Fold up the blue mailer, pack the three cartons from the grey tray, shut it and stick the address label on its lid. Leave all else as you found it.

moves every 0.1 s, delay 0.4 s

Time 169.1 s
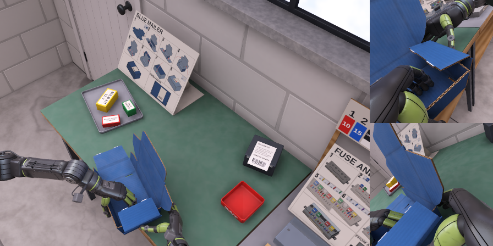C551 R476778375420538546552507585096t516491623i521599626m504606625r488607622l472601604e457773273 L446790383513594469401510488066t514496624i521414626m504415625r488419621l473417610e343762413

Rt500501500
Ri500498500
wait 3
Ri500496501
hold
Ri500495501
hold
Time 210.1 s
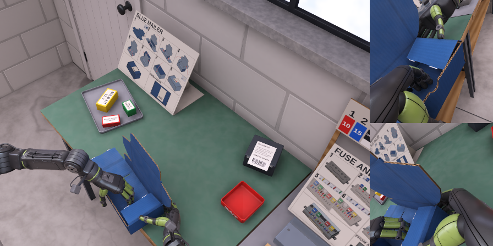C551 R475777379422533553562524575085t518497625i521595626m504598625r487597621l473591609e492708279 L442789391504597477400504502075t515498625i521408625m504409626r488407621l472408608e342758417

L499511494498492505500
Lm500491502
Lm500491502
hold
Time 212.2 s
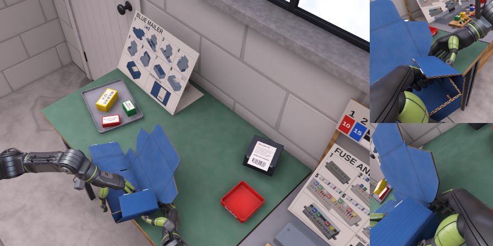C551 R474779379423534553562525574066t513510626i520588626m504594625r488591621l473590609e492708278 L447775382512591460404500472076t515499625i520408625m504408625r488407621l472408608e349760414

L503510495
Rt503497500i500499500 L504510493
Rt503497500 L505509492
Ri500499500 L505507492
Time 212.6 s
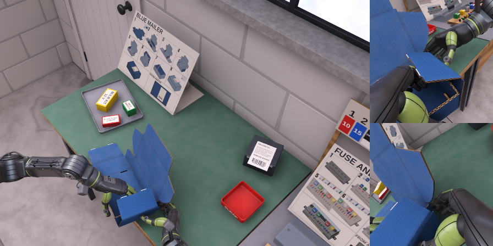C551 R474779379423534553562524574068t512507625i521588626m504593625r488590621l472589609e492709278 L449780380512591460404500472075t515498624i521408625m504408625r488407621l472408608e349763411

L504505494
hold
Rt503499500
hold
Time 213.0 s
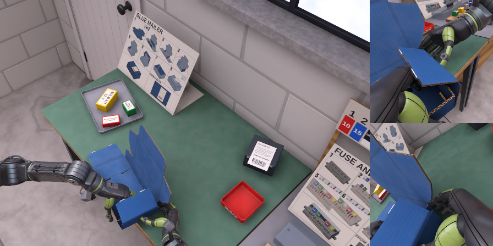C551 R475779379423534553562524574074t512503624i522590625m504593625r488589621l472588609e492709278 L451784378512591460404500472075t515498624i521408625m504408625r488407621l472408608e350765409

hold
L499499501500497500500
L500500502501493501500
L500501503501490501500
L500501503502489500500
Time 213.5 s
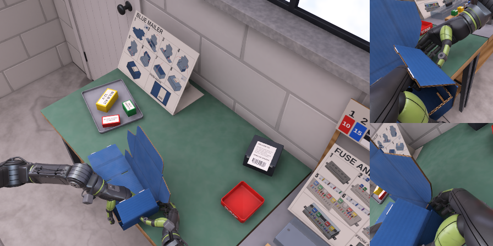C551 R475779379423534553562524574075t512502624i522591625m504593625r488589621l472588609e492709278 L452785377512591460404500472075t515498624i521408625m504408625r488407621l472408608e351766408

L499501504502489501500
L499501503501490501500
L500502503501489501500
L500503504502489501500
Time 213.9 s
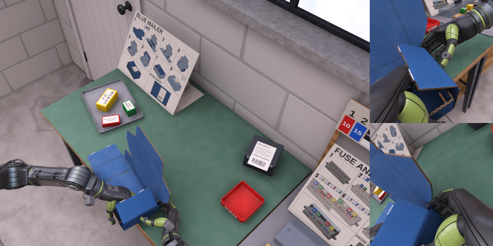C551 R475779379423534553562524574076t513502624i522591625m504593625r488589621l472588609e492709278 L452786378516591462408500462075t515498624i521408625m504408625r488407621l472408608e351767406

L500504503502492501500
L500505501501496500500
L499507500
L499510500
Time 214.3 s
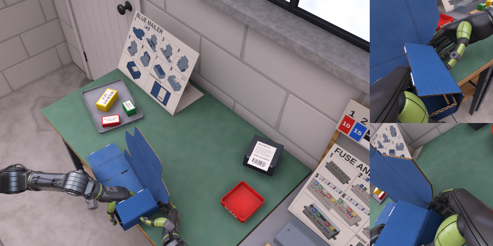C551 R475779379423534553562524574076t513501624i522591625m504593625r488589621l472588609e492709278 L452787379520592467415500448075t515498624i521408625m504408625r488407621l472408608e351769403

L499510501
hold
hold
R493501500506499497500i500497501 Lr498499501
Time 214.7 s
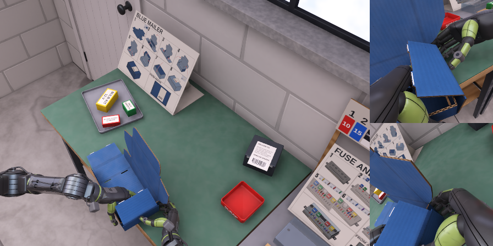C551 R474779379423534553562524574076t513501624i521592625m504593625r488589621l472588609e492709278 L452788379522593470418501443076t515499624i521408625m504408625r488407621l472408608e351771401

R490502499511499494500t501498500i500500501m500501500r500502500l500503499
R490502498510500495500t501495500i500504501m500504500r500506500l500507498
R491500499506501496500t501495500i500505500m500504500r500508500l500510496 Lr497498502
R492499500503501497500t501492500i500505500m500507500r500507500l500510496 L498507500
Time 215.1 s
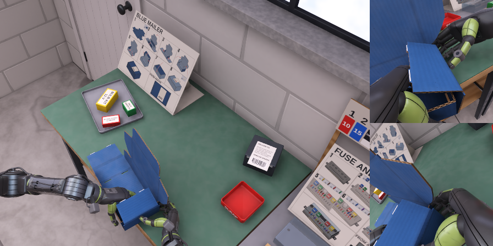C551 R474779379423534554562523575076t514501624i521592625m504594625r488589621l472588609e492709278 L453789380523593471418503443075t515499624i521408625m504408625r489409621l472408608e351771401

R494499500502501497500t501493500i500505500m500506500r500508500l500506497 Lr497497502
R494500500502501498500t502492498i500506499m500507499r500507500l500506497
R494501499501501498500t503493498i500505499m500505500r500506500l500505497 Lr497496501
R494500500501501498500i500502499m500502500
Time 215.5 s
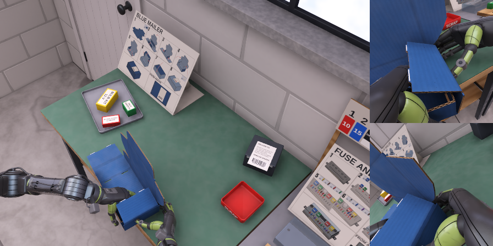C551 R471779379426533558564510576087t514497624i521598625m504598625r488596621l472596607e491718272 L453789380523593471418503443075t515498624i521408625m504408625r488409621l472408608e351771401

R495500500501501498500r500502500 Lr497496500
R496500500501501498500 Lr497495500
Ri500499500
Rt501502500i500498501
